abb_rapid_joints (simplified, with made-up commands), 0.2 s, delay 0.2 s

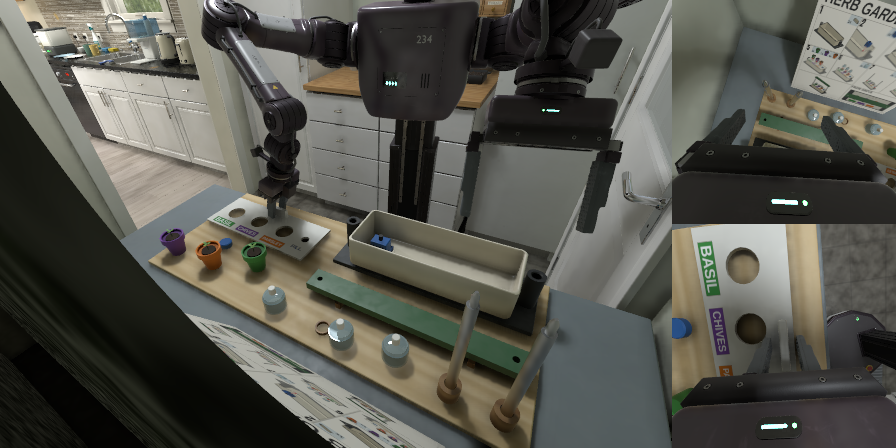R joints 114 41 -138 113 -71 1 78, 403 -296 45, -7 -29 -96, -97 23 0, 35. L joints 122 28 -114 65 -72 13 -52, 698 229 326, 45 1 -89, 1 -100 0, 110. Torso joints 762. Base. Camera 1050 148 549, -74 -31 -60, -34 94 -6
T_ROB_R: MoveAbsJ [113.6,41.1,-138.0,113.1,-70.9,1.1,78.4], v10, fine, tool0;
T_ROB_R: g_MoveTo 35.0;
T_ROB_L: MoveAbsJ [122.0,28.2,-113.8,65.0,-72.3,12.6,-51.8], v10, fine, tool0;
T_ROB_L: g_MoveTo 110.0;
Set_torso [761.5];
Set_base [0.0,0.0,0.0];

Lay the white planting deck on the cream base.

T_ROB_R: MoveAbsJ [113.0,41.0,-138.1,112.8,-70.5,0.6,78.0], v20, fine, tool0;
T_ROB_R: g_MoveTo 0.0;
